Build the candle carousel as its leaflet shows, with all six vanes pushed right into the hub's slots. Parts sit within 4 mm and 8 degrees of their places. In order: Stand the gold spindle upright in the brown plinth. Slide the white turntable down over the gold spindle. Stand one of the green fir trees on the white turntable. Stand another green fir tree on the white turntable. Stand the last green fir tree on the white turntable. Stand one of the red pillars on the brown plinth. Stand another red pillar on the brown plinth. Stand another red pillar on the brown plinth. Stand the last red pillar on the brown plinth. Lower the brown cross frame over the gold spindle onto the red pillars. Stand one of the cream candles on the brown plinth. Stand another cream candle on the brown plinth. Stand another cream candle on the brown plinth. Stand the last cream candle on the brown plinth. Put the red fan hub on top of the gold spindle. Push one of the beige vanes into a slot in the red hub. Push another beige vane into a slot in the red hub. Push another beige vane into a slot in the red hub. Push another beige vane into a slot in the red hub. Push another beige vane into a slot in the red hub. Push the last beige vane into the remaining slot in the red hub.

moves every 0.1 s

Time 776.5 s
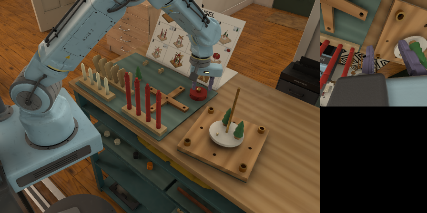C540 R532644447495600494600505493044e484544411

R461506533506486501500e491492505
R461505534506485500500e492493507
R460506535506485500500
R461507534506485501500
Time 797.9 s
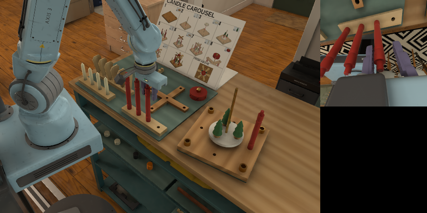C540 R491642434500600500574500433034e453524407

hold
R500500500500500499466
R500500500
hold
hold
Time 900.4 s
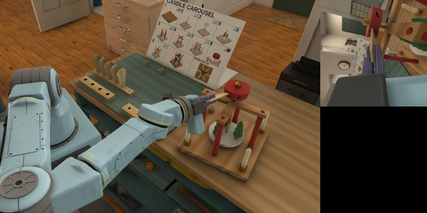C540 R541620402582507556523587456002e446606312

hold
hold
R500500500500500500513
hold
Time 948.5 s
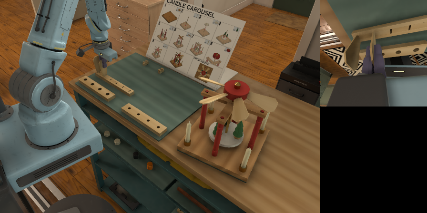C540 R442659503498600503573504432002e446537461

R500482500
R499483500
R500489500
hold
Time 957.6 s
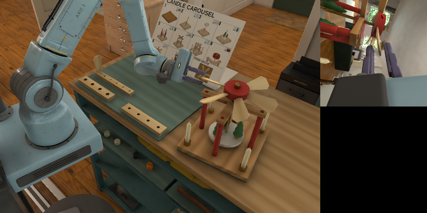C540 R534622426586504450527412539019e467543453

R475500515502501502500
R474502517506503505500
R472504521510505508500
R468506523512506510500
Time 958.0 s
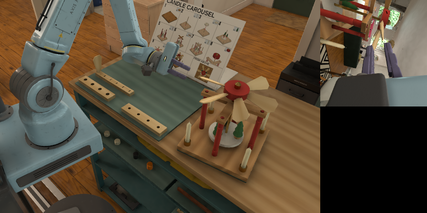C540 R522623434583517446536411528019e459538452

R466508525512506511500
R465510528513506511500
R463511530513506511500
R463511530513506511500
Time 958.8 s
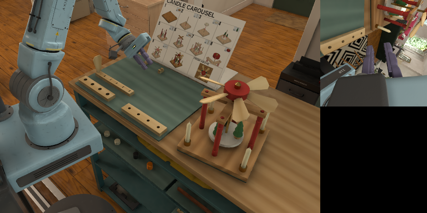C540 R489633461560562450565425486019e447530449

R460513535513506512500
R461512535513507512500
R462511534514507512500
R461511534514506512500
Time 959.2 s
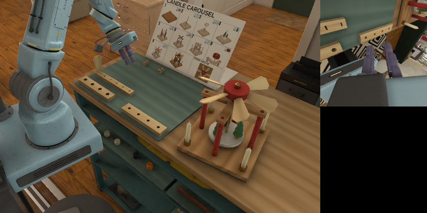C540 R471638476543580459574443465019e445530450

R462510534514506511500
R464509533513506511500
R464508533513506512500
R465507532514507512500
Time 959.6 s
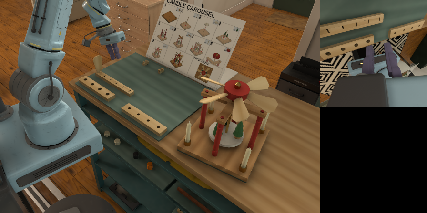C540 R457641489528591471578461452019e445531452

R467506531514507512500
R468506530514506512500e508504502
R469506528513506511500e508505503
R471506527513507511500e507505504
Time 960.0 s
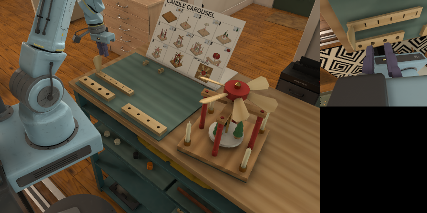C540 R441644503508599491577488437019e447533454

R474506524512506510500e506505504
R482508517509504507500
R490509511506503505500
R495505505
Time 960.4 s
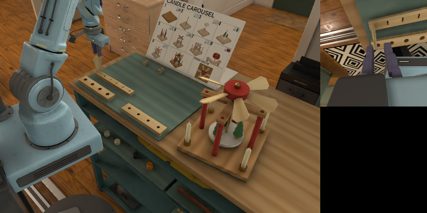C540 R434647510498600502574503432019e449535456

hold
R500500500
hold
hold
hold
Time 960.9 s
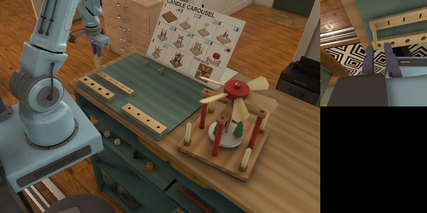C540 R434647510498600502574503432019e449535456

R500508501501500500500
R500517501
R500522501
R500522500
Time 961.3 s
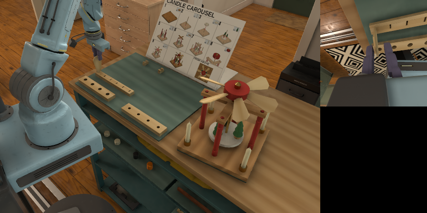C540 R434653510498600503574504432019e449538461

R501518499
R502511498
R501505498
hold
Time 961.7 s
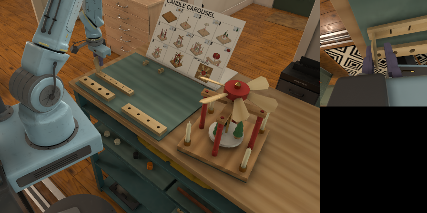C540 R434659510498600503574504432019e450541464

hold
R500500500500500500481
hold
hold
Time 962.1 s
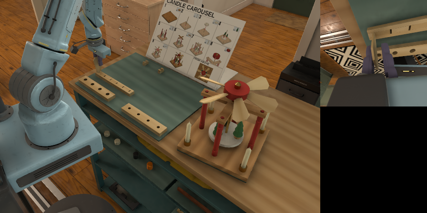C540 R434659510498600503574503432009e449541464

hold
hold
hold
R500498500
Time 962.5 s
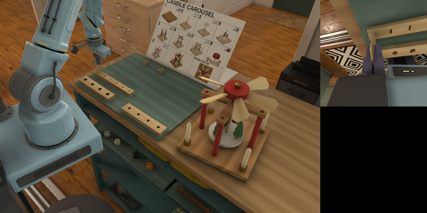C540 R434659510498600503574504432002e449541464

R500491500
R500484501
R501483500
R500486500
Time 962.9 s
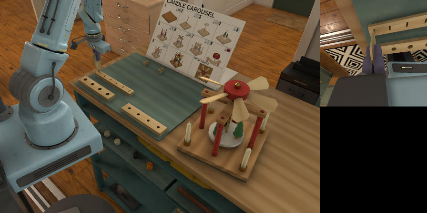C540 R434653510498600503574503432002e449538460

R500492500
hold
hold
hold
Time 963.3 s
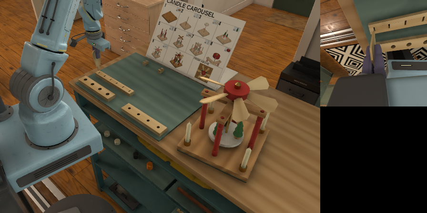C540 R434651510498600503574504432002e449537459

R508497495498500500500
R518494490495501500500
R530490484491502499500
R538487480488502498500e516499486
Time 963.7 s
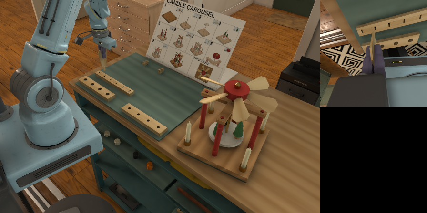C540 R442649506499600496573498431002e452536455

R544486477486502498500
R546487476485502498500
R546487476484503498500
R546488475484503498500
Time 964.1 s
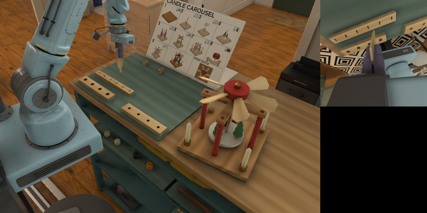C540 R464642494501596471569479431002e458536450

R547488474483503498500
R547488475483503498500
R548488475482503498500
R546490475482503498500
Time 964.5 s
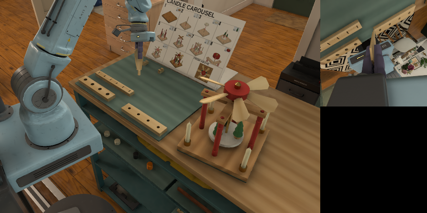C540 R482637484501587451566463435002e463539451

R546489475482503497500e515513507
R547489474482502497500
R548489475482502497500
R548489476481503497500
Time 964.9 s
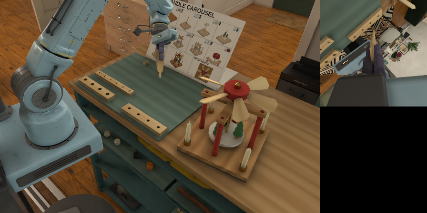C540 R505632471500569427561442446002e469545454

R547490477482503498500
R547490477482503498500
R548489476482502497500
R548488477482502497500
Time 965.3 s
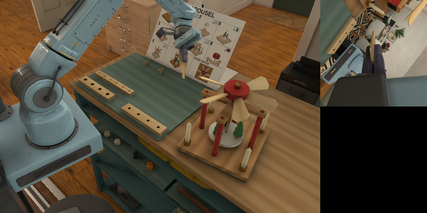C540 R525627460498547412557428460002e475555460

R547489478482502498500
R548489478482502498500
R548489479482502497500
R546489479483502497500
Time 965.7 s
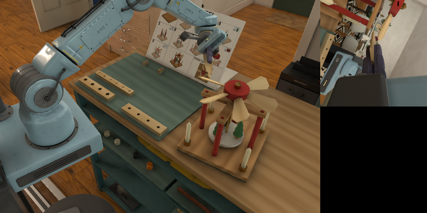C540 R546622450494523403553418477002e483570467

R544490479485502498500e523544504
R539491479487501499500e523539497
R528493482490501499500
R516496487494500499500
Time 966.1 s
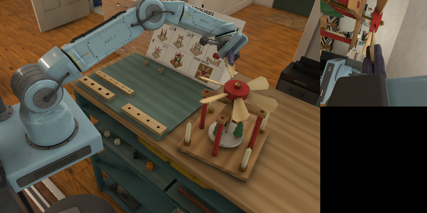C540 R560619442492507401551415489002e492587467

hold
R502500498
hold
hold
R499501496
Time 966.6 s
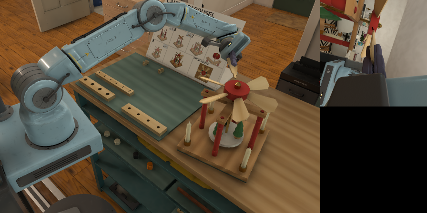C540 R561619441492506400551415491002e493588466

R498502492
R498502491
R498502493
R499501494499500499500
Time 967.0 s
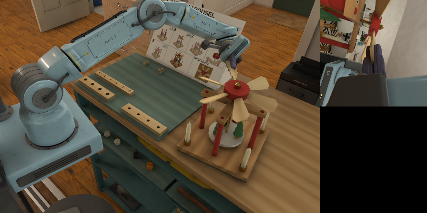C540 R560620438492506400551415491002e493585465

R499500494
R499500494500500500500
R499500494
R500500496
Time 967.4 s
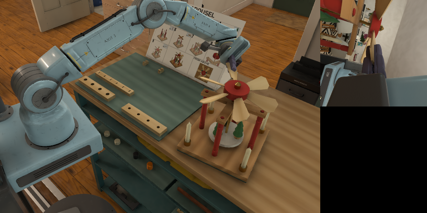C540 R560620435492505400551414492002e493583463

hold
hold
hold
R500501496500499500500
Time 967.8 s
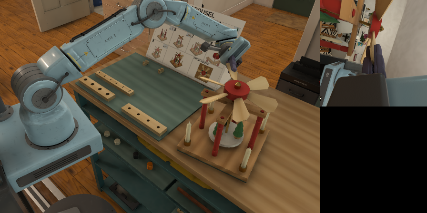C540 R560620434493505400551414492002e493583463

R499501492
R499500491
R499500492
R498500496500497500500
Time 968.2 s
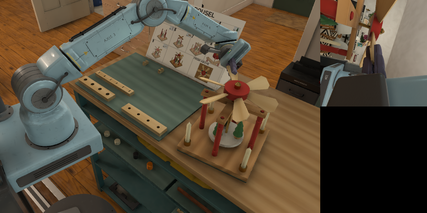C540 R559620431493505400551414492002e493581461

R496500500499494500500
R493500503498490500500
R492502503498488499500
R491501501498487499500
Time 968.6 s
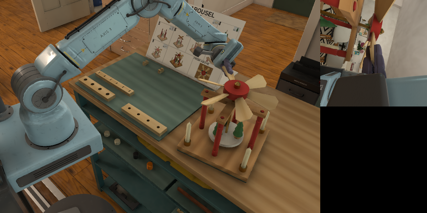C540 R557620432507503400551414501002e489573461

R491501499498487499500e490478494
R490501498498487499500
R490501497499487499500
R491502498498487499500
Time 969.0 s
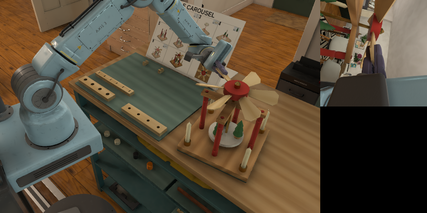C540 R552621431530500404547413515002e484564459

R491502497498487499500
R492501496498488499500
R492501496499489499500
R495501498499491499500
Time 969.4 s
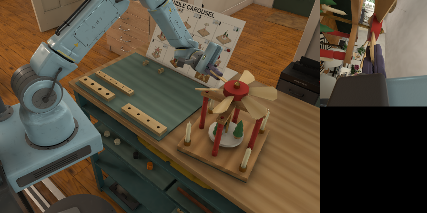C540 R549621430545497411542413525002e481558457

R497500499499494499500
R498500499
hold
hold
hold
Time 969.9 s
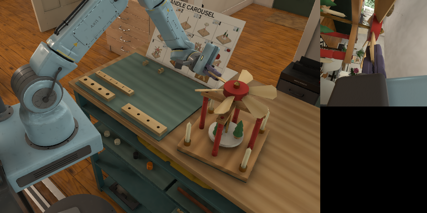C540 R548621429550496413540413528002e480557457

R500500500500500500513
hold
hold
hold
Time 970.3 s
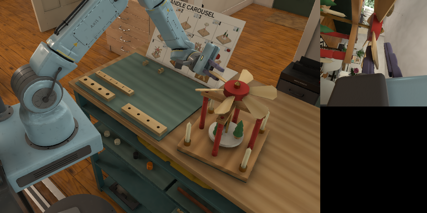C540 R548621429550496413540413527019e480557457

R500503500
R498508501
R494509507
R489506517
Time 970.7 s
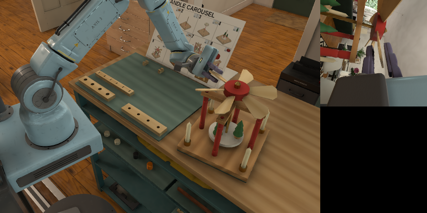C540 R548624430550496413540413528019e480558458

R484501526e491501512
R480498531e487499514
R477495533e483497516
R476493532e482496515
